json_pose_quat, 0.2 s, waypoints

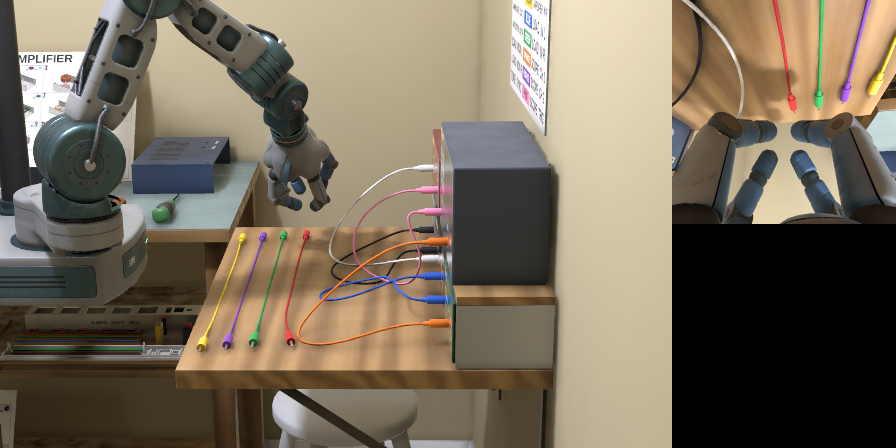R 444 193 92, 12 59 -80, -58 69 42, 28, tips 0 -24 157, 23 0 158, 0 24 157, -23 0 158. Base. Camera 567 -1697 604, -4 96 -29, 100 3 -2
{"arm": {"position": [0.444, 0.193, 0.092], "rotation": [0.150, -0.276, 0.907, 0.279], "gripper": 0.028, "thumb": [0.000, -0.024, 0.157], "index": [0.023, 0.000, 0.158], "middle": [0.000, 0.024, 0.157], "ring": [-0.023, 0.000, 0.158]}, "base": [0.000, 0.000, 0.000]}

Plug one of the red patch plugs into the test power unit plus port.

{"arm": {"position": [0.439, 0.214, 0.085], "rotation": [0.131, -0.335, 0.887, 0.288], "ring": [-0.024, 0.000, 0.157]}}
